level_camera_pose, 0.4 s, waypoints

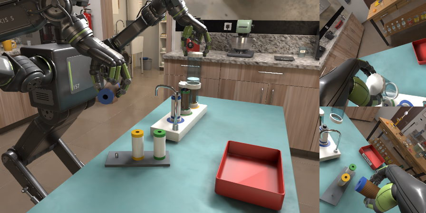R -125 179 591, -1 100 0, 100 1 -1, 30, tips 15 22 124, 24 67 125, 6 67 125, -10 43 56, -22 41 51. L 129 121 882, -1 100 0, -100 -1 -7, 50, tips 15 -14 124, 24 -80 125, 6 -80 125, -10 -43 56, -22 -42 51. Base. Camera 432, 0 35 94, 100 -1 0
R469545398499600500600501499030t500500500i500500500m500500500r500500500l500500500 L532530470499600500400499493050t500500500i500500500m500500500r500500500l500500500 B500500500

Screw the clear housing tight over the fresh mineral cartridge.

R469545398499600500600501499016t501515496i498493498m500492497 L517530473499600500409499459036t502478496i499512499m500511498l501501500
